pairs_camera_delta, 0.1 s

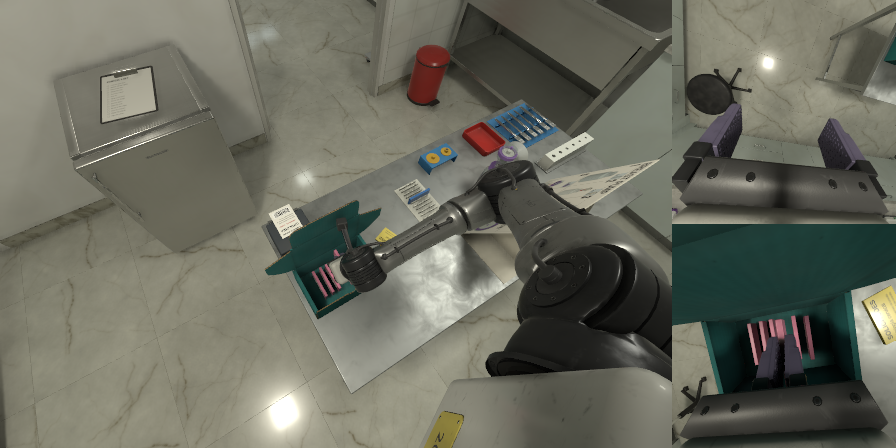R 17 99 795, -24 3 97, 87 -43 23, 7. L -396 470 164, -11 24 97, 81 -54 22, 94. Base. Head -54 62. Camera 874, 0 -48 -88

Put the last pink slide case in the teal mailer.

R: position x=-4 y=+2 z=+0 rotation rx=-0.2 ry=-0.5 rz=-0.6 grip=-7 | L: position x=+0 y=+0 z=+0 rotation rx=+0.1 ry=+0.0 rz=+0.0 | base forward=+0 left=+0 turn_left=+0.0 | head pan=+0.1 tilt=+0.0
